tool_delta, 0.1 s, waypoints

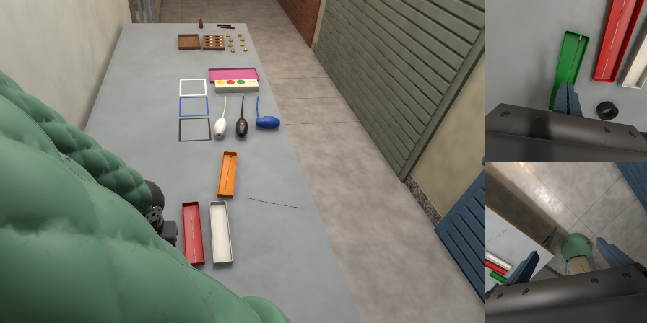R 543 380 406, 0 100 0, 89 0 -45, 110. L -171 680 375, 0 100 0, 100 0 5, 1. Camera 751, 3 69 73, 100 -5 0

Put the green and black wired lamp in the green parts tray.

R500499500 L501500543500500502503
